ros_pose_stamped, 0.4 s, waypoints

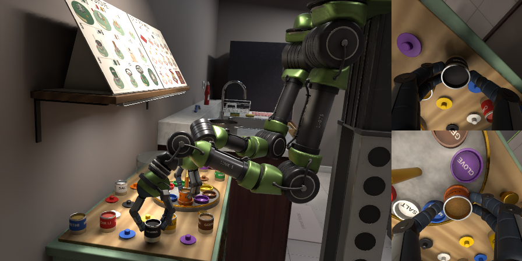R 473 82 71, 0 0 -100, -76 65 0, 44, tips 0 -31 145, 12 29 146, -12 31 147. L 518 335 66, 0 0 -100, 83 56 0, 39, tips 0 28 145, 12 -28 147, -12 -28 147. Base. Camera 294 1088 477, 15 -97 -18, -99 -16 5
right_pose: {position: {x: 0.4728, y: 0.0817, z: 0.0705}, orientation: {x: -0.418, y: 0.909, z: 0.000, w: 0.001}}
right_gripper: {position: 0.0437}
right_thumb: {thumb_x: 0.0000, thumb_y: -0.0306, thumb_z: 0.1452}
right_index: {index_x: 0.0115, index_y: 0.0295, index_z: 0.1462}
right_middle: {middle_x: -0.0115, middle_y: 0.0310, middle_z: 0.1466}
left_pose: {position: {x: 0.5182, y: 0.3354, z: 0.0658}, orientation: {x: 0.468, y: 0.884, z: 0.001, w: 0.002}}
left_gripper: {position: 0.0385}
left_thumb: {thumb_x: 0.0000, thumb_y: 0.0279, thumb_z: 0.1450}
left_index: {index_x: 0.0115, index_y: -0.0276, index_z: 0.1466}
left_middle: {middle_x: -0.0115, middle_y: -0.0278, middle_z: 0.1465}
base: {forward: 0.0000, left: 0.0000, turn_left: 0.000}

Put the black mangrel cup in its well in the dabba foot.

right_pose: {position: {x: 0.4762, y: 0.0564, z: 0.1104}, orientation: {x: -0.416, y: 0.909, z: 0.000, w: 0.001}}
right_gripper: {position: 0.0643}
right_thumb: {thumb_x: 0.0000, thumb_y: -0.0412, thumb_z: 0.1452}
right_index: {index_x: 0.0115, index_y: 0.0400, index_z: 0.1462}
right_middle: {middle_x: -0.0115, middle_y: 0.0405, middle_z: 0.1466}
left_pose: {position: {x: 0.5515, y: 0.2527, z: 0.0978}, orientation: {x: 0.469, y: 0.883, z: 0.001, w: 0.002}}
left_gripper: {position: 0.0235}
left_thumb: {thumb_x: 0.0000, thumb_y: 0.0181, thumb_z: 0.1427}
left_index: {index_x: 0.0115, index_y: -0.0187, index_z: 0.1447}
left_middle: {middle_x: -0.0115, middle_y: -0.0189, middle_z: 0.1446}
base: {forward: 0.0002, left: 0.0000, turn_left: 0.000}
